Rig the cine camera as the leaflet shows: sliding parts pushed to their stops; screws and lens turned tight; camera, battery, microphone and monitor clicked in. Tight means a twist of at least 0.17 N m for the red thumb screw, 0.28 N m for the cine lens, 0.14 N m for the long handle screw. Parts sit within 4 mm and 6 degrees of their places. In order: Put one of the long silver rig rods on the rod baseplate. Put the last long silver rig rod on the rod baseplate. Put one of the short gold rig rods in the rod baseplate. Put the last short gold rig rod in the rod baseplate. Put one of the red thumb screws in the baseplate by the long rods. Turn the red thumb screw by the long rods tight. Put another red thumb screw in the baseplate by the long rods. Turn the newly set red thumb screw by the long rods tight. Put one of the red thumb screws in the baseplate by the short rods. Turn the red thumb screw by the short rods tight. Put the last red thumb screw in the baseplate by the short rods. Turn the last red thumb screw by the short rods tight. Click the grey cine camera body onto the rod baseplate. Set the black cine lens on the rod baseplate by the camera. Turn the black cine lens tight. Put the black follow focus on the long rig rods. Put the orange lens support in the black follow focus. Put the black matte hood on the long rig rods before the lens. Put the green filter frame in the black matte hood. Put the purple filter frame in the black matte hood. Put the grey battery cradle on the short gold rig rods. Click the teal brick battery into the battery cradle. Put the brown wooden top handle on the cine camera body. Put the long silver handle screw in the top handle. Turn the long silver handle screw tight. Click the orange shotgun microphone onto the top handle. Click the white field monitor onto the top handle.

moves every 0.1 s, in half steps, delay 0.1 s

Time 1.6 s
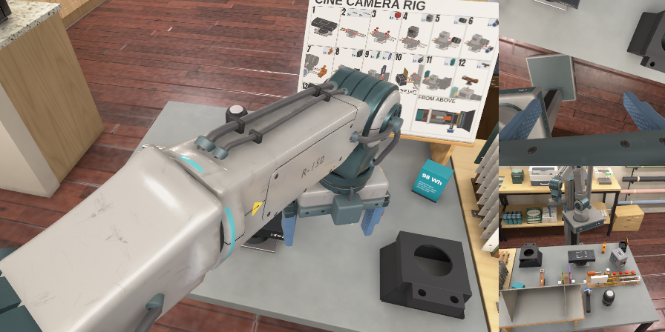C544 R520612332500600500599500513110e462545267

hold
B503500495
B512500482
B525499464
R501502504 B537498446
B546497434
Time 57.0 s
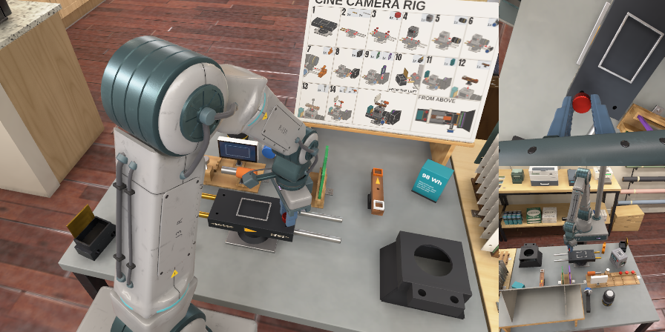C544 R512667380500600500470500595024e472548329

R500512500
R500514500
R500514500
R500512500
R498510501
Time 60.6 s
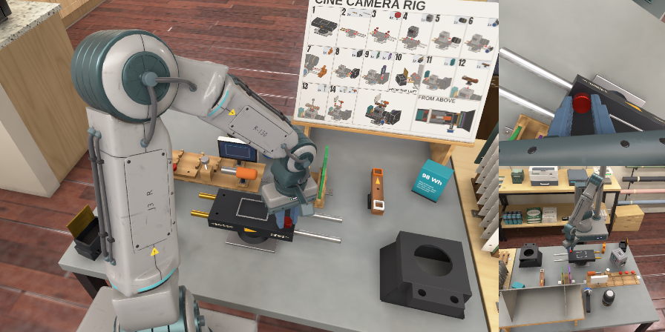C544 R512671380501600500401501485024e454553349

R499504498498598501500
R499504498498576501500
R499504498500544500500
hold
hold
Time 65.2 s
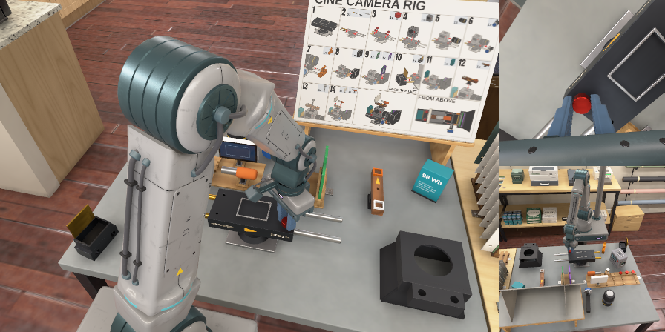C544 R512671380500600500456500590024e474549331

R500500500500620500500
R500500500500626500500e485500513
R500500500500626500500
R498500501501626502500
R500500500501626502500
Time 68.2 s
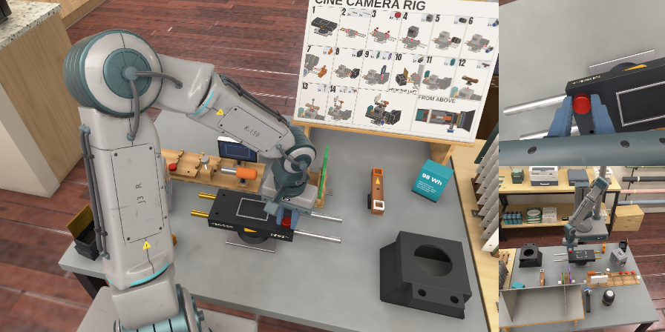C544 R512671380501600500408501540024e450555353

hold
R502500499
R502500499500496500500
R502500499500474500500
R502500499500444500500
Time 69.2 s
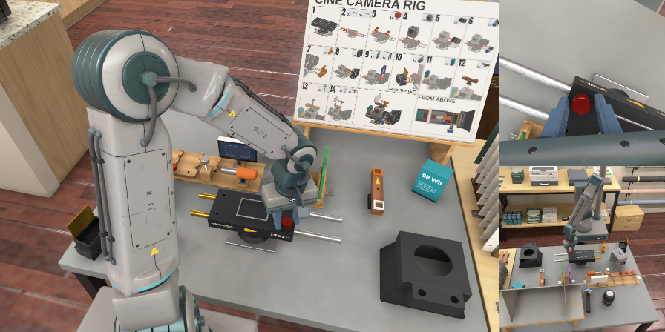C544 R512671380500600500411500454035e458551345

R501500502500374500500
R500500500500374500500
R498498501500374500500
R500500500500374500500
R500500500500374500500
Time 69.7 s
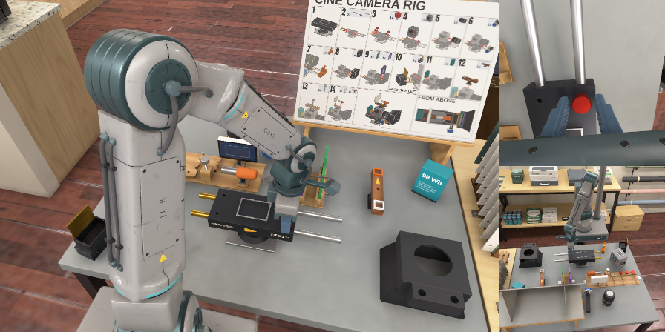C544 R512671380500600500501500400035e464550340

R500500500500376500500
R498500501500374500500
R500500500500374500500
R500498500500374500500
R500498500500374500500
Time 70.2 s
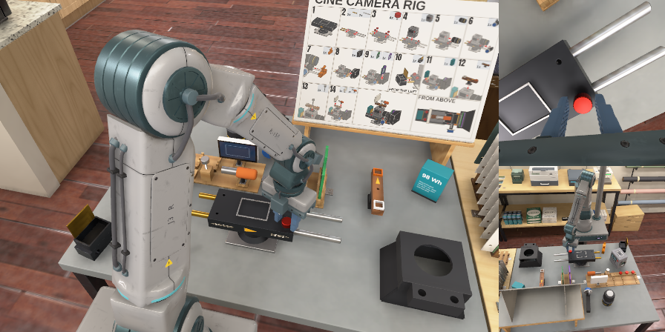C544 R512672380501600500589500455035e468549336

R500500500500374500500
R500500500500374500500
R500500500500374500500
R500500500500374500500
R500500500500374500500
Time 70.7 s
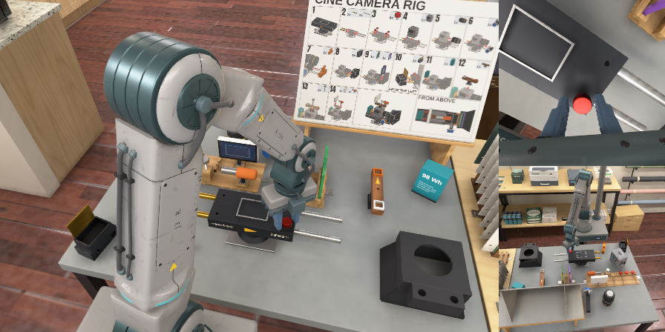C544 R512671380500600500581500559035e472549334

R502500499500374500500
R502500499500374500500
R502500499500374500500
R500500500500378500500
R500500500500396500500
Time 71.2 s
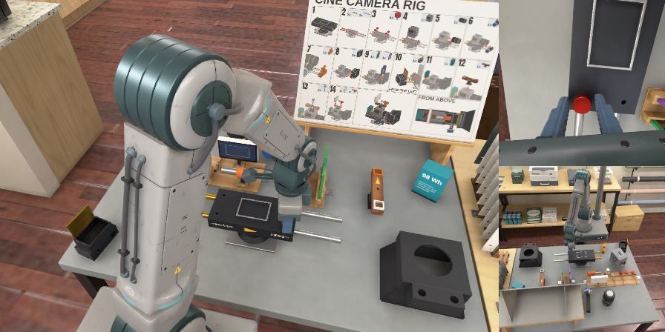C544 R512671380500600500484500599035e475549332

R500500500502420499466
R500500500502456499500
R500500500500484500500
hold
R500500500500504500500
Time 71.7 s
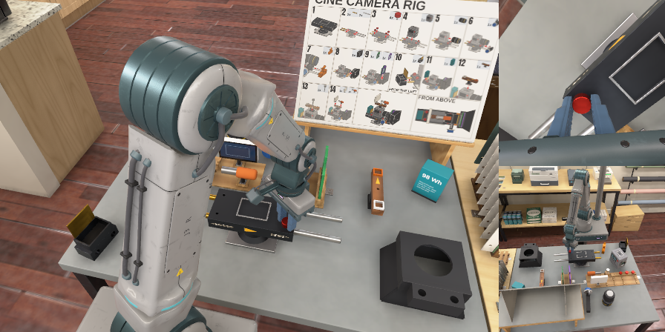C544 R512671380500600500441500581024e476549331

R500500500500526500500
R500500500500556500500
R500500500500590500500
R500500500500612500500e484500512
R500500500500622500500
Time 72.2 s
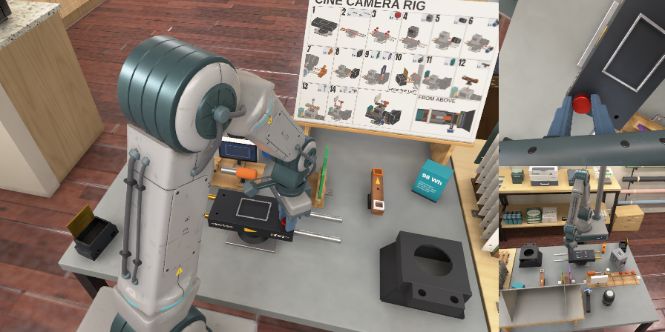C544 R512672380500600500482500598024e474549332

R500500500500626500500
R500500500500626500500
R500500500500626500500
R500500500500626500500
R500500500500626500500
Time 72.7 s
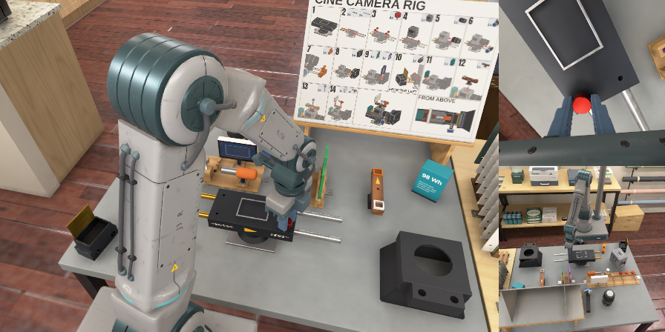C544 R512672380500600500579500561024e471549335

R500500500500626500500
R500500500500626500500
R499500498500626500500
R497500500500626500500
R497500500500626500500
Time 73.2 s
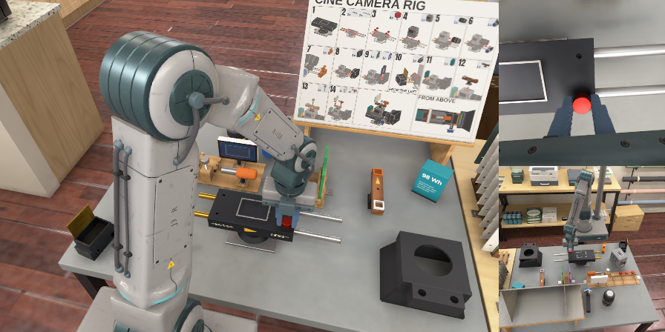C544 R512672380500600500591500458024e468549337

R497500500500626500500e480502517
R497500500500626500500
R497500500500626500500
R497500500500626500500
R497502500500626500500
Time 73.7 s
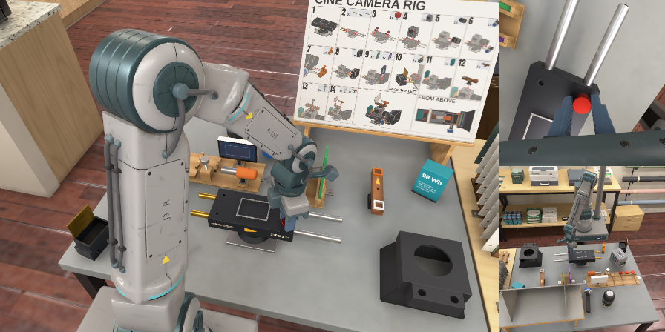C544 R512671380500600500504500400024e463550341

R497502500500626500500
R497502500500626500500
R497502500500626500500e469512529
R497502500498626501500
R497502500498626501500
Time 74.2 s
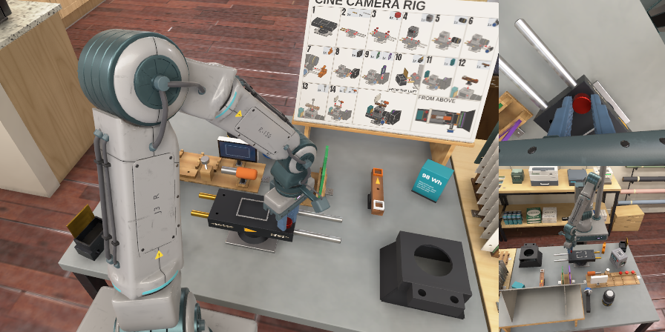C544 R512671380500600500413501451024e457552347

R497502500498624501500
R497502500498606501500
R497502500500580500500
R497502500500544500500
hold
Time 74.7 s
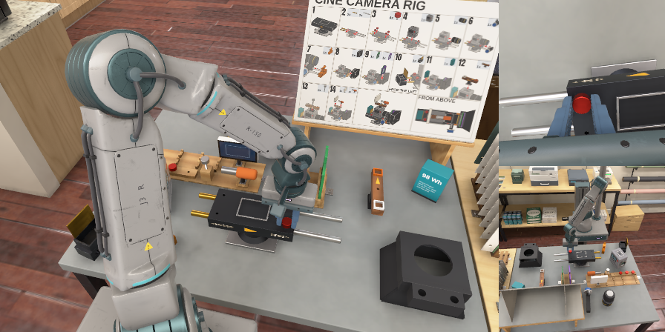C544 R512671380501600500407500537024e450555353

hold
R497502500498500501500
hold
hold
hold
R497502500500498500510
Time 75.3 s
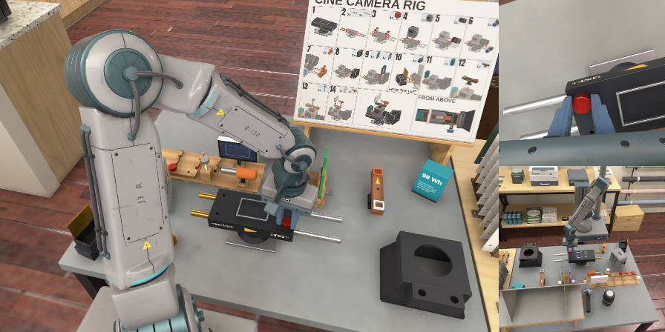C544 R512671380501600500408500540024e450556354

hold
hold
R503500497
R502500499500486500500
R502500499500460500500
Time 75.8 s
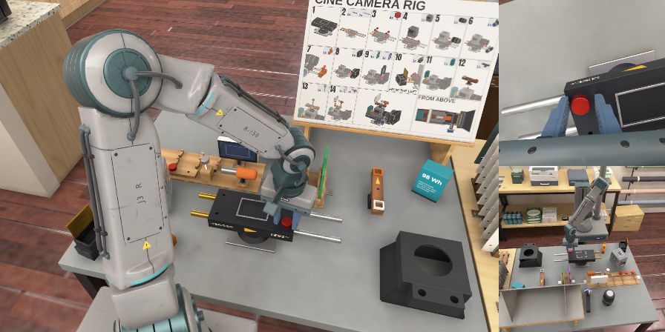C544 R512672380501600500408500539034e450555353

R500500500500428500500
R500500500500398500500
R500500500500380500500
R500498500500374500500
R500498500501374502500
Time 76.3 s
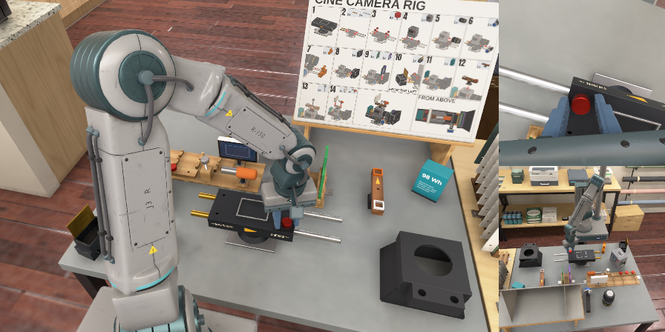C544 R512672380501600500407501464034e458552346

R500498500501374502500
R500500500500374500500
R500500500500374500500
R500500500500374500500
R501498502500374500500
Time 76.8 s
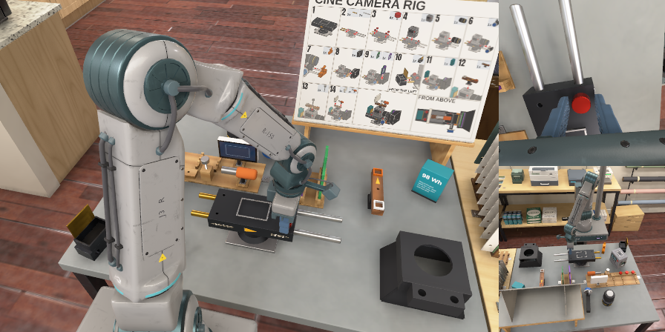C544 R512672380500600500490500401034e464550340

R500498503500374500500
R498500501500374500500
R500500500500374500500
R502500499500374500500
R500500500500374500500
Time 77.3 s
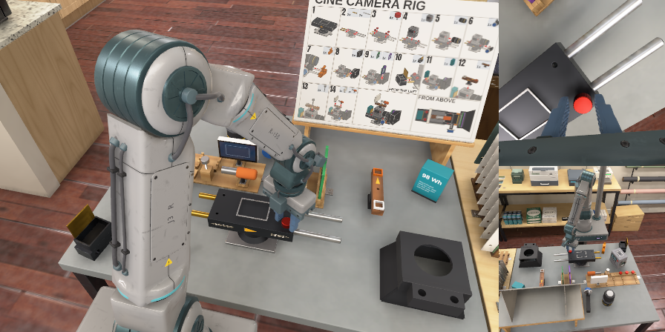C544 R512672380500600500584500446034e468549337

R500500500500374500500
R500500500500374500500
R500500500500374500500
R500500500500374500500
R500500500500374500500
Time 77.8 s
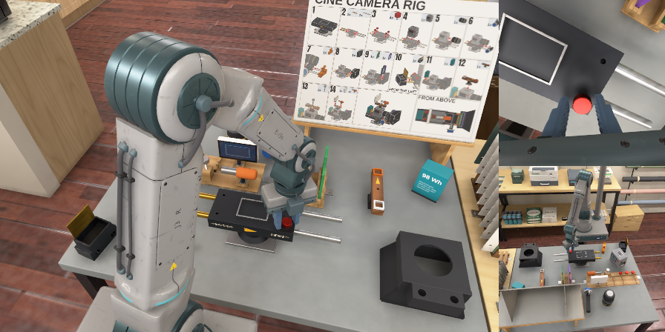C544 R512672380500600500587500550034e472549334

R502500499500374500500
R502500499500376500500
R500498500500376500500
R500498500500374500500
R500500500500384500500
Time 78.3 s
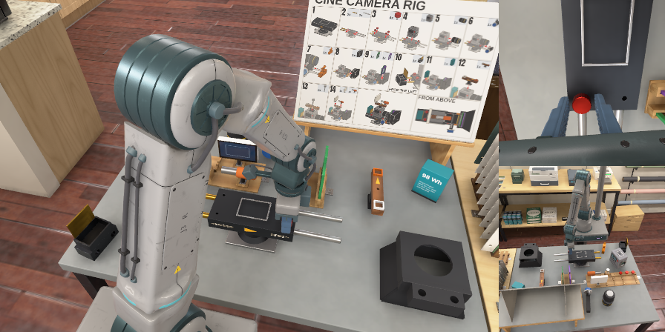C544 R512672380500600500496500600034e474549332

R500500500500406500500
R500500500500438500466
hold
R500500500500492500500
hold
